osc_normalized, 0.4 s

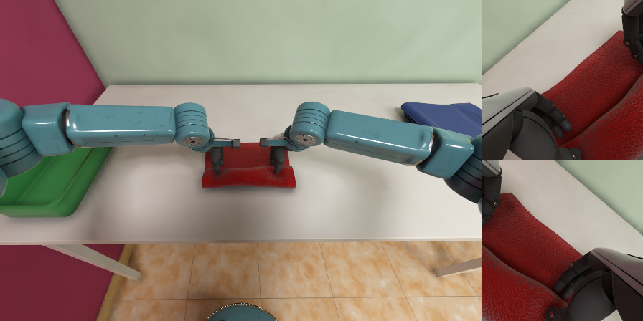R 534 -105 835, -20 8 -98, 98 0 -20, 25, tips 15 27 124, 21 67 125, 4 67 125. L 533 67 835, -20 -8 -98, -98 0 20, 26, tips 15 -25 124, 21 -67 126, 4 -67 126. Base. Head 0 50. Camera 172 0 1292, 64 0 -77, 0 -100 0

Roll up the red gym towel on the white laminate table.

[-0.007, 0.000, 0.104, 0.000, -0.192, 0.001, 0.47, 0.000, 0.000, 0.000, 0.000, 0.000, 0.000, 0.000, 0.000, 0.000, -0.012, -0.001, 0.101, -0.002, -0.190, 0.000, 0.46, 0.001, -0.006, -0.005, 0.000, 0.000, 0.000, 0.000, 0.000, 0.000, 0.000, 0.000, 0.000, 0.000, 0.000]
